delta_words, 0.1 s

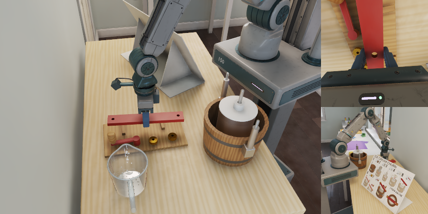R -50 651 679, 0 100 0, -8 0 100, 40. Base. Camera 724, 0 66 75, 100 0 0

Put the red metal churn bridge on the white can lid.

R right 10 up 38 near 2 cw 9 close 10 B500500500
